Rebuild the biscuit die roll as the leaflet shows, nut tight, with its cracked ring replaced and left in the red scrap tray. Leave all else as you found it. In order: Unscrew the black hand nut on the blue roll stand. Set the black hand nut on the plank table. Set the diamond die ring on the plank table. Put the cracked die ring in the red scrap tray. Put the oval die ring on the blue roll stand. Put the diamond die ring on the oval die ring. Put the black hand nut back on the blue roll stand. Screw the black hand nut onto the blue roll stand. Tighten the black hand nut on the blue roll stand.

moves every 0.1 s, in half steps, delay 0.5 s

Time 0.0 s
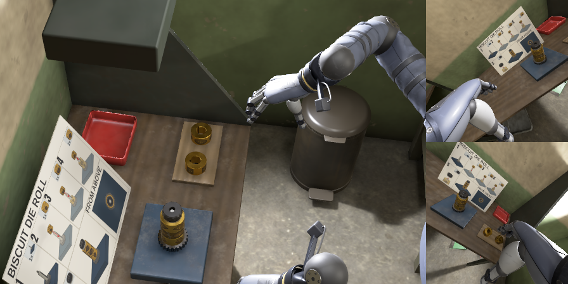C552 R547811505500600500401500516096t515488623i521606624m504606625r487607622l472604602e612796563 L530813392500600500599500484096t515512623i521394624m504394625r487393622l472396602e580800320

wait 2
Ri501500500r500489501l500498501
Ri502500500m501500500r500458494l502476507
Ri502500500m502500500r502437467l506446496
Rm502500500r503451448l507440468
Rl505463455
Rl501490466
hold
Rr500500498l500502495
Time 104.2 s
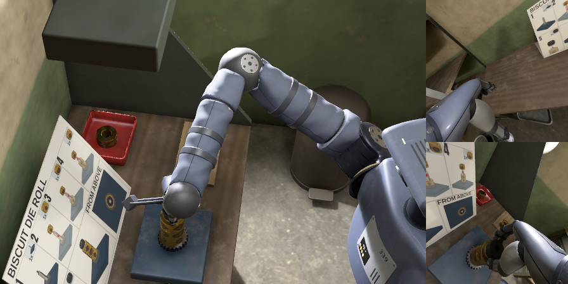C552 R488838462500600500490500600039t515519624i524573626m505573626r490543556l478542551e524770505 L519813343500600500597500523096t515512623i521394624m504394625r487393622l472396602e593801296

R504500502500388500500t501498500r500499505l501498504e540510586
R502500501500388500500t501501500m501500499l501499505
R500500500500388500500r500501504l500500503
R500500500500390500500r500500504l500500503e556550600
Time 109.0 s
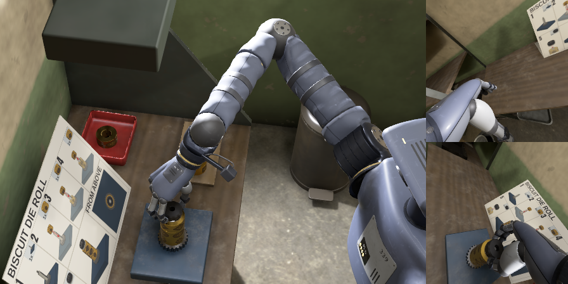C552 R488839462500600500416500446038t515520624i525573625m506573625r490541557l478541552e546787547 L519813343500600500597500523096t515512623i521394624m504394625r487393622l472396602e593801296

R498500499500612500500
R498500499503614499500e459454398
R498500499503610499500e473446400
R498498499503602499500e485454413
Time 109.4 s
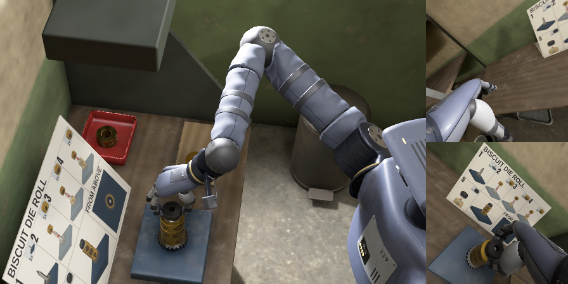C552 R488839462500600499401500517038t515520624i525573625m506573625r490542556l478542551e537785538 L519813343500600500597500523096t515512623i521394624m504394625r487393622l472396602e593801296

R499498502500584500500t506533490e490474437
R499498502500548500500
hold
hold
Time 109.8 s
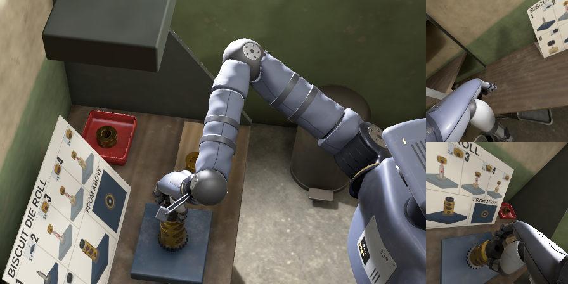C552 R488839462500600500445500584038t514519624i525572625m506573625r490543556l478542551e526776518 L519813343500600500597500523096t515512623i521394624m504394625r487393622l472396602e593801296

hold
Rt504522495i498488498m500490497
R497498501501498498500t501505499i499497499m500498499
R497498501501492498500t500499500i500501500m500501500
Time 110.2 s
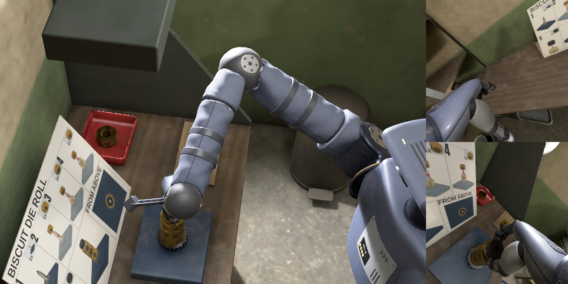C552 R488839462499600500490500600038t514519624i525572625m506573625r490543556l478542551e524770506 L519813343500600500597500523096t515512623i521394624m504394625r487393622l472396602e593801296

R498500499498480499500t500498500i500502500m500502500
R500500500498446499500t500498500i500504500m500504500
R500500500500410500500t500495500i500505500m500505500r500500501l500500501e526496557
R502500501500390500500t501495500i500506500m500506500r500500503l501498503
R502500501501388498500t501497500m500503500r500499503l501497504e541514589
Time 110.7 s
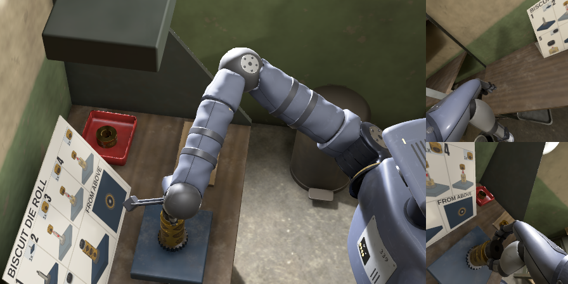C552 R488839462500600501489499599040t514518624i524573625m506573625r490543556l478542551e524770505 L519813343500600500597500523096t515512623i521394624m504394625r487393622l472396602e593801296

R502500501501388498500i499502500r500498506l500499504
R500500500500388500500t500501500r500499504l500500503e553540601
R500500500498390499500r500500504l500500503
R502500501498394499500r500500502
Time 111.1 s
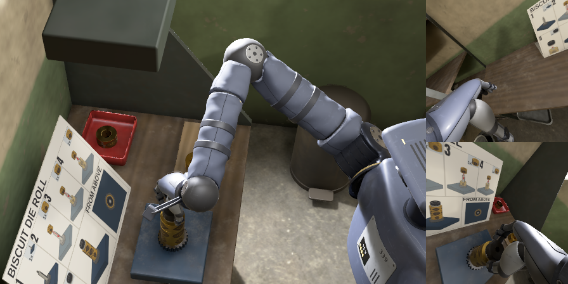C552 R488839462499600500445500583049t514514624i525578625m506578625r490543556l478542552e527769512 L519813343500600500597500523096t515512623i521394624m504394625r487393622l472396602e593801296

R501500503498402499500r500500502l500500502e547552568
R499500502497408501500r500500502
R498500499498414499500l501500501
R498500499498416499500r500499501
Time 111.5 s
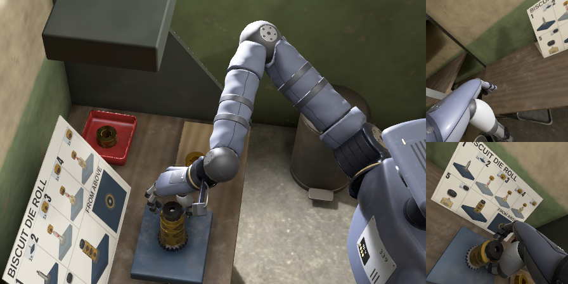C552 R488839462500600501401500515053t515512624i524581625m506581625r490541562l478540557e536775532 L519813343500600500597500523096t515512623i521394624m504394625r487393622l472396602e593801296

R498500499498418499500l501499501
R499500502498416499500
R499500502498412499500
R500500500498408499500
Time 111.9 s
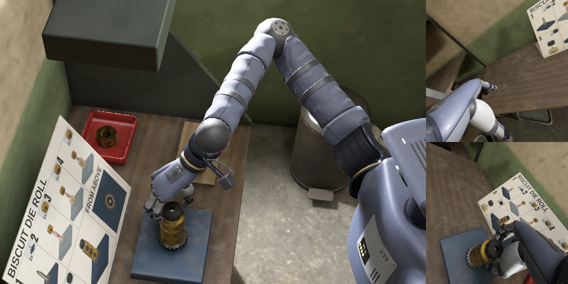C552 R488839462499600501415500447053t515513624i524581625m506581625r490541565l478540559e545785546 L519813343500600500597500523096t515512623i521394624m504394625r487393622l472396602e593801296

R501500498500400500500e449502457
R500500500500392500500
R498498499500388500500
R500500500501386498500e434496420
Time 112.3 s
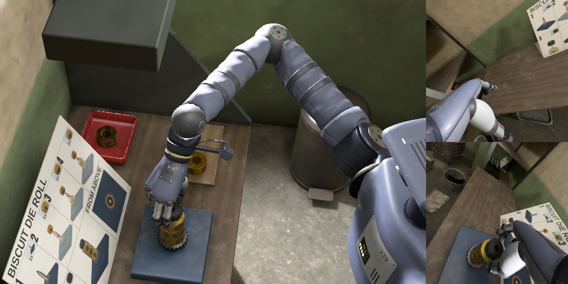C552 R488839462500600501462500408053t515513624i524581625m506581625r490540566l479539560e545791548 L519813343500600500597500523096t515512623i521394624m504394625r487393622l472396602e593801296

R501502498503386499500
R501500498502390501500e447494415
R500500500502398501500
R499500502502414501500
